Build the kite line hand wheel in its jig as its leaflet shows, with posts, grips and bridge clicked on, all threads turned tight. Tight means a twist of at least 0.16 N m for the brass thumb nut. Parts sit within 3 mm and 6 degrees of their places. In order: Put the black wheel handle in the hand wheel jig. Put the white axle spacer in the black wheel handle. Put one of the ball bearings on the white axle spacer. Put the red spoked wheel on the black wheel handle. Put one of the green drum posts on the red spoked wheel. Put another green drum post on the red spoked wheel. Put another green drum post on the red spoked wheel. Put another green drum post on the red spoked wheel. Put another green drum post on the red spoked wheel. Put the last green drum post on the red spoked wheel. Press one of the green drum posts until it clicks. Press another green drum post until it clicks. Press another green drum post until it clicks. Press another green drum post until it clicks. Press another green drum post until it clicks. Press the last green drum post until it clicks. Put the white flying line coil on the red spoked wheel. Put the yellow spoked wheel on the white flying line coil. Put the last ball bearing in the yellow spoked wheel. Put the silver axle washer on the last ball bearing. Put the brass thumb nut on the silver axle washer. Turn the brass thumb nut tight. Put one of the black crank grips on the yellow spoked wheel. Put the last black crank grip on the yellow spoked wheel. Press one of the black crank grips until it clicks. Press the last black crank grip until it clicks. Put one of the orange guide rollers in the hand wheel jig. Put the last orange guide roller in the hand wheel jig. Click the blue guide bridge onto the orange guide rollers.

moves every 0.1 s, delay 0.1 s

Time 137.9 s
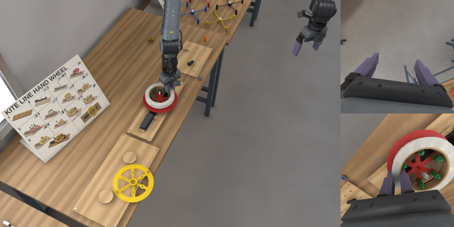C553 R500808513500600501418501443019e508677554 L650746517500600500594500534094e669704605

R499506500500500500510
R500503500500500500506
hold
hold
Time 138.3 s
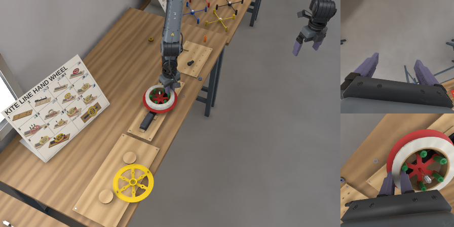C553 R500810513500600501418501443019e510679554 L650746517500600500594500534094e669704605

hold
hold
R499496499
R498477493498503499500
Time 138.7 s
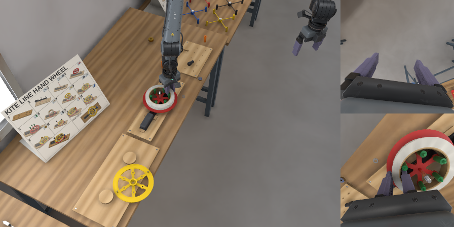C553 R500810513500600501418500443025e509678554 L650746517500600500594500534094e669704605

R495457483496506497500
R491452471493509496500
R492458462491511494493
R493462460490512494500
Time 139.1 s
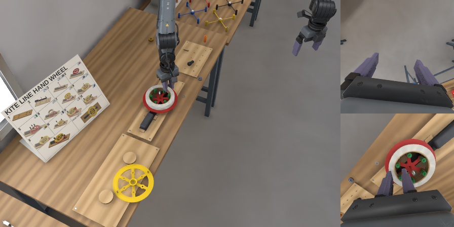C553 R497793504504600492412500452025e497664556 L650746517500600500594500534094e669704605

R491461459489513495500
R490461459489513495500
R490462459488513496500
R491462459488513497500
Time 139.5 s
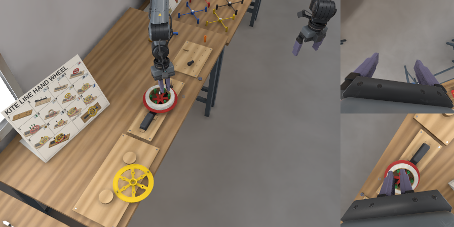C553 R493776486508596475405500470018e492656557 L650746517500600500594500534094e669704605

R490462459488512497500
R491462458488512498500
R491462459488513498500
R490462459488513499500
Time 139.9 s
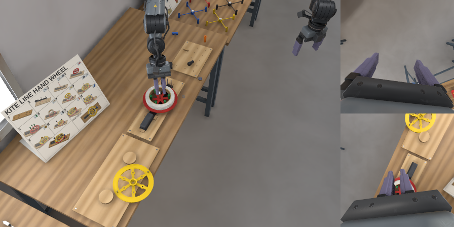C553 R489760467505590456401500489018e490650557 L650746517500600500594500534094e669704605

R490462460488513500500
R491462459488513500500
R491462459488512501500
R490462459488512502500
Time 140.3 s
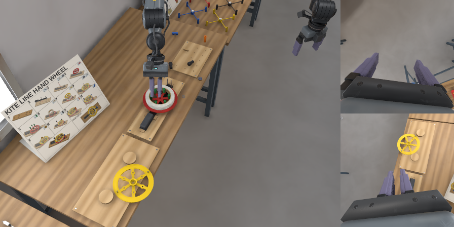C553 R485743449495581441400500508018e490649555 L650746517500600500594500534094e669704605

R490462459488513502500
R491462459488513503500
R491462460489513503500
R490462460489513504500
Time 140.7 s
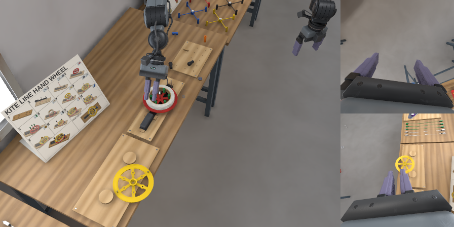C553 R481726431480568430404500527018e495651550 L650746517500600500594500534094e669704605

R490461459488513505500
R491462459489513505500
R491463460490512505500
R492467465491511505500
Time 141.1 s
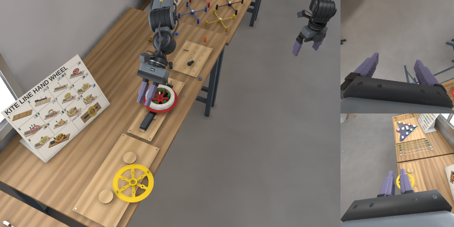C553 R476709413462555425411500546018e506654538 L650746517500600500594500534094e669704605

R494474472492509505500
R497485484495505504500
hold
hold
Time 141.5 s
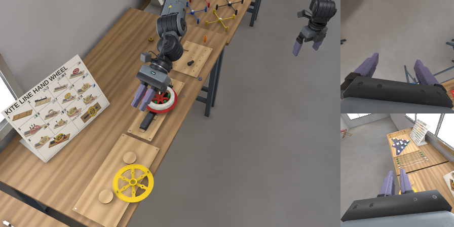C553 R474699403451545425416500555018e515653531 L650746517500600500594500534094e669704605

hold
hold
R500502500 L500502500
R500505500e501504499 L500505500e500505500
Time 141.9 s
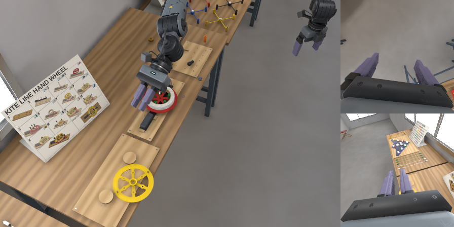C553 R474700403451545425416500555018e515654531 L650747517500600500594500534094e669704605

R500508500e500508499 L500508500e500509500
R500511500e500511500 L500510500e500513500
R500513500e500514500 L500513500e500515500
R500517500e500517500 L500517500e500518500
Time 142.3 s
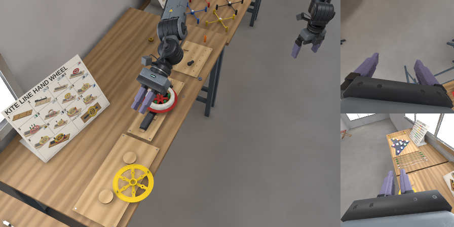C553 R474705403451545425416500555018e515658531 L650751517500600500594500534094e669709605

R500520500e501520499 L500520500e500520500
R500522500e502521499 L500523500e500521500
R500525500e503522499 L500525500e500521501
R500524500e502521499 L500524500e500521501
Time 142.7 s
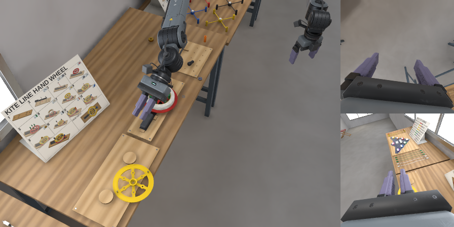C553 R474715403451545425416500555018e516668531 L650762517500600500594500534094e669718605

R500522500e501521499 L500521500e500521500
R500519500e500521500 L500519500e500521500
R501519500e500520500 L500519500e500520500
R500520500e501519499 L500520500e500520500
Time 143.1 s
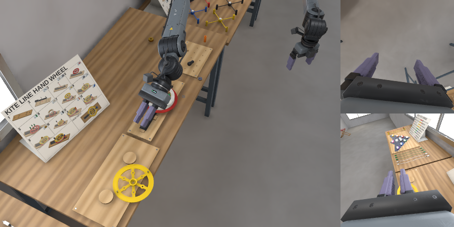C553 R474724403451545425416500555018e516677531 L650771517500600500594500534094e669727605

R500521500e501520499 L500521500e500520500
R500520500e500520500 L500519500e500520500
R500520500e500520500 L501520500e500520500
R500519500e500520500 L500520500e500520500
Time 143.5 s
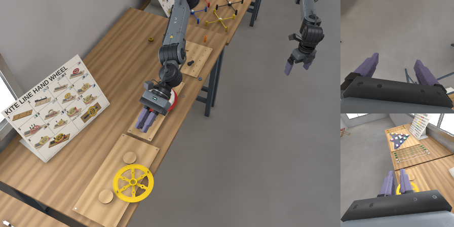C553 R474733403451545425416500555018e516686531 L650780517500600500594500534094e669736605

R500519500e500520500 L500519500e500520500
R500520500e501520500 L500520500e500520500
R500520500e501520499 L500520500e500520500
R500520500e500519500 L500520500e500520500
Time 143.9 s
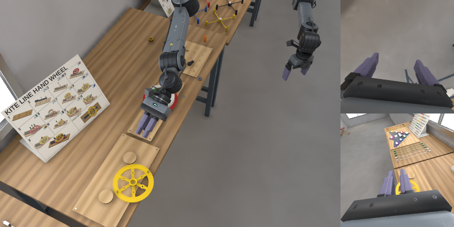C553 R474742403451545425416500555018e516694531 L650789517500600500594500534094e669745605

R500519500e500519500 L500519500e500520500
R500519500e500520500 L500519500e500520500
R500519500e500520500 L500519500e500520500
R500519500e500520500 L500519500e500520500
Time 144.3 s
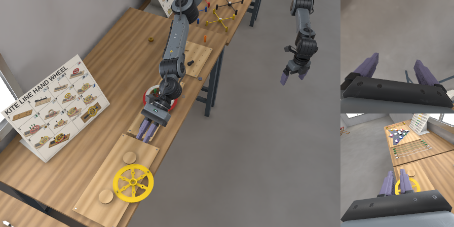C553 R474750403451545425416500555018e516703531 L650797517500600500594500534094e669753605

R500519500e500519500 L500519500e500520500
R500520500e500519500 L500519500e500520500
R500521500e501520500 L500521500e500520500
R500521500e501520500 L500521500e500520500
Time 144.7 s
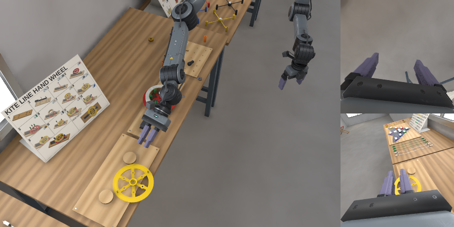C553 R474759403451545425416500555018e516712531 L650806517500600500594500534094e669762605

R500519500e500520500 L500519500e500520500
R500518500e499520500 L500518500e500520500
R500520500e500520500 L500520500e500520500
R500520500e500519500 L500520500e500520500
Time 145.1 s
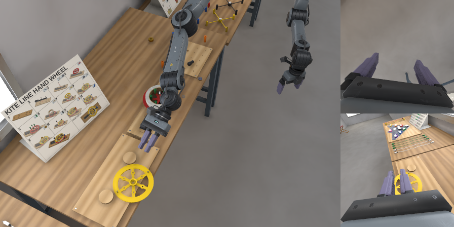C553 R474768403451545425416500555018e516721531 L650815517500600500594500534094e669771605

R500520500e500520500 L500520500e500520500
R500520500e500520500 L500520500e500520500
R500520500e500520500 L500520500e500520500
R500520500e500520500 L500521500e500520500
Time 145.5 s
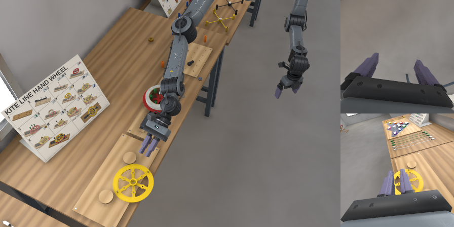C553 R474777403451545425416500555018e516730531 L650824517500600500594500534094e669780605

R500520500e500520500 L500520500e500520500
R500520500e500520500 L500519500e500520500
R500519500e500520500 L500519500e500520500
R500520500e500520500 L500520500e500520500
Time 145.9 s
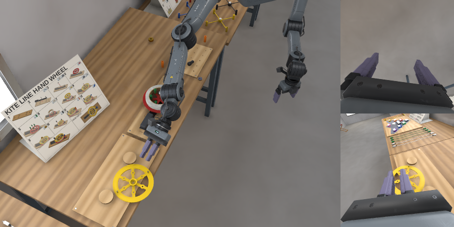C553 R474786403451545425416500555018e516738531 L650833517500600500594500534094e669789605

R500520500e500520500 L500520500e500520500
R500520500e500520500 L500520500e500520500
R500519500e499520500 L500519500e500520500
R500516500e498519501 L500516500e500520499
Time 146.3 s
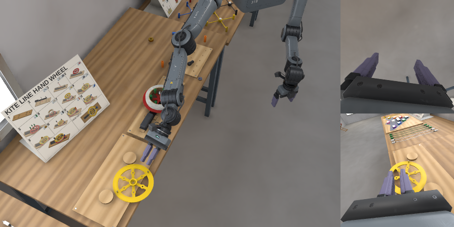C553 R474794403451545425416500555018e516747531 L650841517500600500594500534094e669798605

R500513500e497517501 L500513500e500519499
R500510500e498512501 L500510500e500514499
R500507500e499508500 L500507500e500508500
R500504500 L500504499
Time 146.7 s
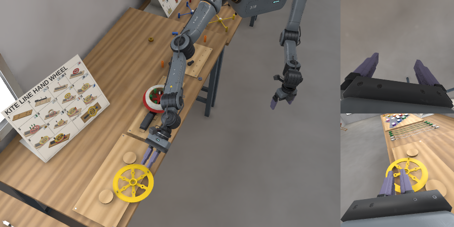C553 R474799403451545425416500555018e515753531 L650846517500600500594500534094e669804605

hold
L500501500
hold
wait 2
R500503500 L500503500
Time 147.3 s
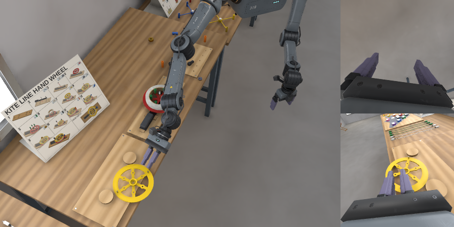C553 R474799403451545425416500555018e515753531 L650846517500600500594500534094e669804605

R500508500e500509500 L500509500e500509500
R500514500e499516500 L500515500e500517500
R500516501e499516500 L500515501e500517500
R500509501e500509500 L500509500e500510500
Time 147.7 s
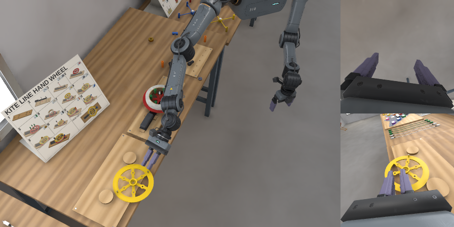C553 R474804403451545425416500555018e515758531 L650851517500600500594500534094e669809605

R500503500e500503500 Le500504500
hold
hold
hold
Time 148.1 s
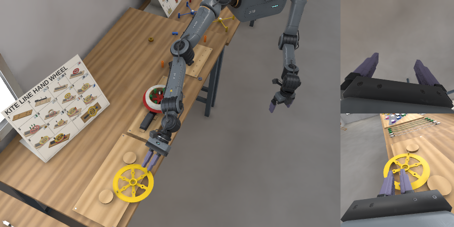C553 R474805403451545425416500555018e515759531 L650852517500600500594500534094e669810605

hold
R500514499
R499526499501501499500
R501526500
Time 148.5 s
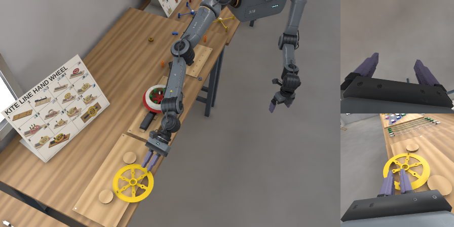C553 R474810403451545426416500555018e519761529 L650852517500600500594500534094e669810605

R502518500500500500500
R500510500
hold
hold
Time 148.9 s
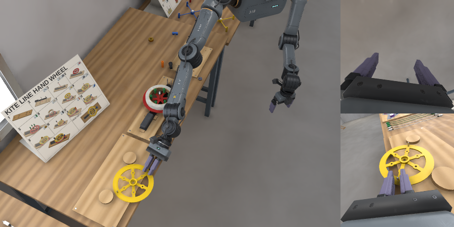C553 R474816403451546426417500555018e525762526 L650852517500600500594500534094e669810605

R500499500500500500482
R500500500
hold
hold
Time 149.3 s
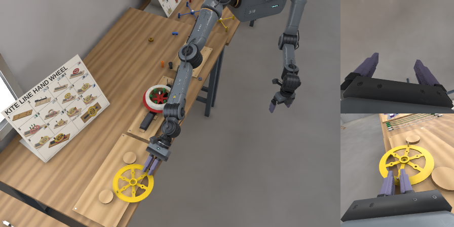C553 R474816403451546426417500555015e525762526 L650852517500600500594500534094e669810605

hold
hold
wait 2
R500499500 L500499500
R500497500e499498501 L500497500
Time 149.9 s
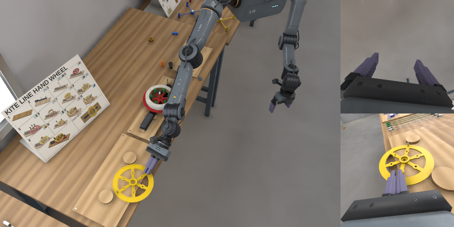C553 R474816403451546426417500555005e524762526 L650852517500600500594500534094e669810605

R500494500e500494500 L500494500e500494500
R500490500e501490500 L500491500e500490500
R500487500e501487500 L500488500e500487500
R500484500e500485500 L500485500e500484500
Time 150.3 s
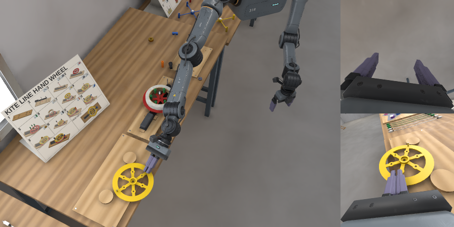C553 R474812403451546426417500555005e524758526 L650848517500600500594500534094e669806605

R500481500e500482500 L500482500e500481500
R500478500e499479501 L500478500e500479500
R500476500e496478502 L500476499e500478499
R500474500e493478503 L500474500e500479499
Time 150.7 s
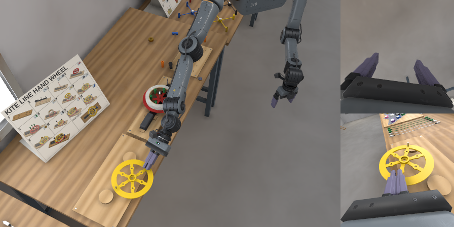C553 R474802403451546426417500555005e523749527 L650839517500600500594500534094e669797605

R500475500e495479502 L499475500e500479499
R500478500e498479501 L499477500e500479500
R500480500e500480500 L500479500e500479500
R500480500e501480500 L501480500e500480500
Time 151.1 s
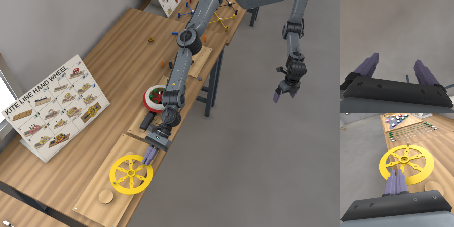C553 R474792403451546426417500555005e522739528 L650828517500600500594500534094e669788605

R500480500e500480500 L500480500e500480500
R500480500e501480500 L500481500e500480500
R499479500e500480500 L500480500e500479500
R500479500e499479500 L500479500e500479500
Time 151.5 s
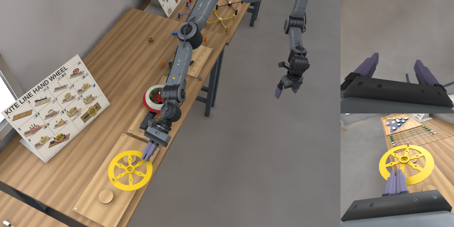C553 R474783403451546426417500555005e522731528 L650819517500600500594500534094e669779605

R500480500e500479500 L500480500e500479500
R500479500e500479500 L500479499e500479500
R500479500e501479500 L500480500e500479500
R500478500e500479500 L500479500e500479500
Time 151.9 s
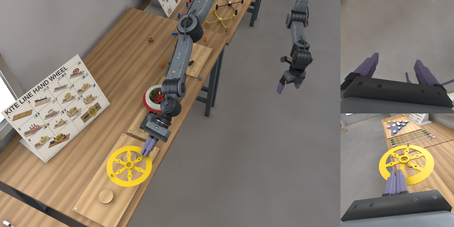C553 R474774403451546426417500555005e522721528 L650810517500600500594500534094e669769605

R500479500e501479500 L500479500e500479500
R499478500e500479500 L500478500e500479500
R500479500e500479500 L500479500e500479500
R500478500e499479500 L500479500e500479500
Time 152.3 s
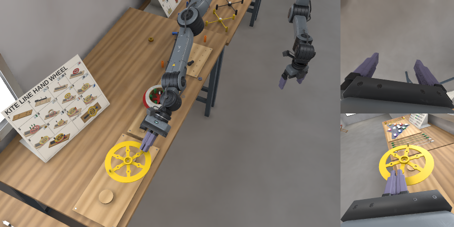C553 R474764403451546426417500555005e522712528 L650800517500600500594500534094e669760605

R500479500e500479500 L500479500e500479500
R500480500e501480499 L500480500e500479500
R500479500e501479500 L500479500e500479500
R500478500e499479500 L500478500e500479500
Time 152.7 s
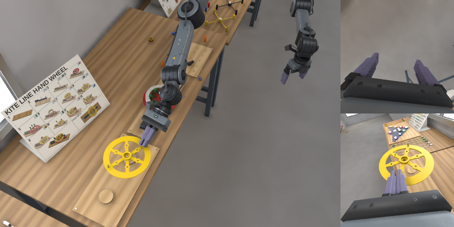C553 R474755403451546426417500555005e522702528 L650791517500600500594500534094e669750605

R500479500e500479500 L500479500e500479500
R500480500e501479499 L499480499e500479500
R500479500e500479500 L500479500e500479500
R500478500e500479500 L500478500e500479500
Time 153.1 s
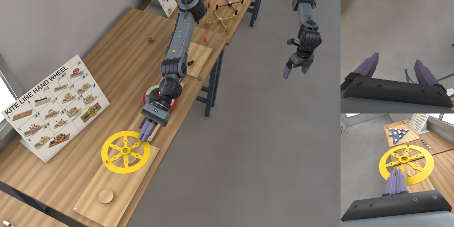C553 R474746403451546426417500555005e522693528 L650782517500600500594500534094e669741605

R500477500e499479500 L500478500e500479500
R500479500e500479500 L500479500e500479500
R500479500e500479500 L500479500e500479500
R500478500e500479500 L500479500e500479500
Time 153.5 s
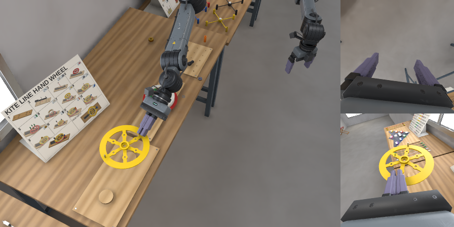C553 R474736403451546426417500555005e522683528 L650772517500600500594500534094e669732605

R499479500e501479499 L500479500e500479500
R499479500e501479499 L500479500e500479500
R501478500e500479500 L500479500e500479500
R501478500e500479500 L500479500e500479500
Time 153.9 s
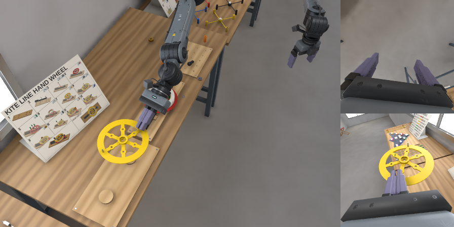C553 R474726403451546426417500555005e522674528 L650763517500600500594500534094e669722605

R500480500e501479499 L500480500e500479500
R500482500e504480498 L500482500e500480500
R500485500e508480496 L500485500e500480500
R500488500e506485497 L500488500e500484500
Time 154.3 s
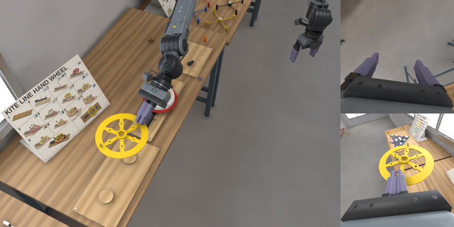C553 R474719403451546426417500555005e524665527 L650755517500600500594500534094e669713605

R500491500e502491499 L500492500e500491500
R499495500e500496500 L500495500e500496500
Re499498500 L500497500
hold
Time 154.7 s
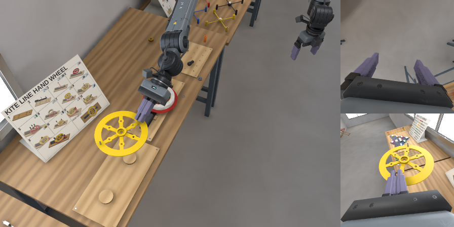C553 R474716403451546426417500555005e525662526 L650753517500600500594500534094e669710605

R500498500
hold
hold
L500499500
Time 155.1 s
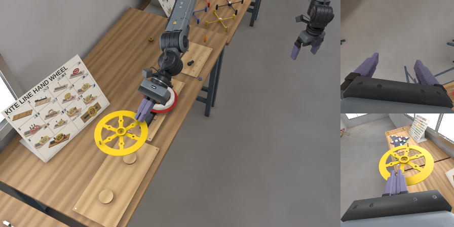C553 R474716403451546426417500555005e524662527 L650752517500600500594500534094e669710605

R500494499e503494499 L500494500e500494500
R500486499e503487499 L500487500e500486500
R500482499e501483500 L500483499e500482500
R500487501e500486500 L500487500e500486500
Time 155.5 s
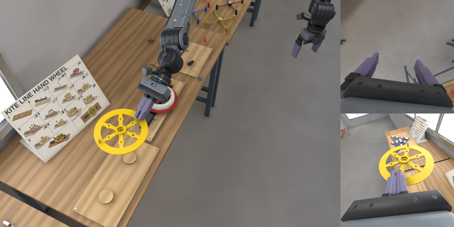C553 R474711403451546426417500555005e524658527 L650748517500600500594500534094e669706605

R500494501 L500494500
hold
hold
hold
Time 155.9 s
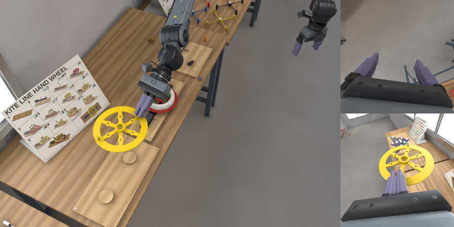C553 R474710403451546426417500555005e524656527 L650746517500600500594500534094e669704605

hold
R502507509500499500500
R504515519500498501500
R504521528500496501500
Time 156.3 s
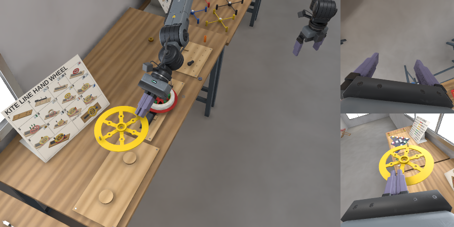C553 R475713407452546425416499554005e516659533 L650746517500600500594500534094e669704605

R508523532499495500500
R508525535499495500500
R508527536500495500500
R508527536500495499500
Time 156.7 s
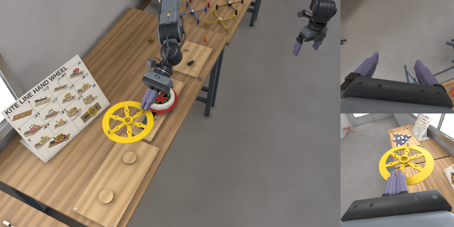C553 R478724422457545422412500548005e501660547 L650746517500600500594500534094e669704605

R508527536500495500500
R508528536500495500500
R508528536500495500500
R507527536500495500500
